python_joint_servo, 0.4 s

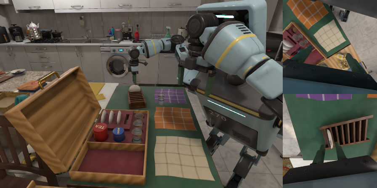R joints 78 132 -57 105 118 -78 6, 230 -651 930, 1 0 -100, 46 89 0, 33. L joints 155 -2 -65 81 -61 115 -84, 361 -56 1137, 0 0 -100, 0 100 0, 110. Torso joints 288. Base. Camera 827 260 1386, -52 -72 -46, -81 59 -1
right.servo_j([1.358, 2.308, -0.987, 1.826, 2.051, -1.370, 0.107])
right.gripper.move(0.033)
left.servo_j([2.697, -0.027, -1.130, 1.416, -1.062, 2.015, -1.460])
left.gripper.move(0.110)
torso.move(0.288)
base.move(0.000, 0.000, 0.000)

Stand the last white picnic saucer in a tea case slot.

right.servo_j([1.364, 2.289, -1.045, 1.851, 2.021, -1.310, 0.120])
